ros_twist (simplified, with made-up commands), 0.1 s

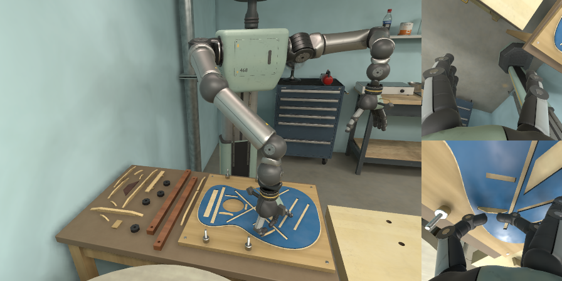R 621 -104 44, -3 5 -100, -52 85 6, 15, tips 0 -17 129, 23 102 129, 0 16 130, -23 102 129. L 371 415 276, -1 1 -100, 0 -100 -1, 126, tips 0 76 145, 23 -74 147, 0 -74 147, -23 -74 147. Base. Camera 1226 -391 670, -90 15 -41, 17 98 -3

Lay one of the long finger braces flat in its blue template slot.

right_twist: {linear: {x: 0.000, y: 0.000, z: 0.000}, angular: {x: 0.02, y: 0.01, z: 1.40}}
right_gripper: {position: 0.015}
right_thumb: {thumb_x: 0.000, thumb_y: 0.000, thumb_z: 0.000}
right_index: {index_x: 0.000, index_y: 0.000, index_z: 0.000}
right_middle: {middle_x: 0.000, middle_y: 0.000, middle_z: 0.000}
right_ring: {ring_x: 0.000, ring_y: 0.000, ring_z: 0.000}
left_twist: {linear: {x: 0.000, y: 0.000, z: 0.000}, angular: {x: 0.00, y: 0.00, z: 0.00}}
left_gripper: {position: 0.126}
left_thumb: {thumb_x: 0.000, thumb_y: 0.000, thumb_z: 0.000}
left_index: {index_x: 0.000, index_y: 0.000, index_z: 0.000}
left_middle: {middle_x: 0.000, middle_y: 0.000, middle_z: 0.000}
left_ring: {ring_x: 0.000, ring_y: 0.000, ring_z: 0.000}
cmd_vel: {linear: {x: 0.000, y: 0.000}, angular: {z: 0.00}}
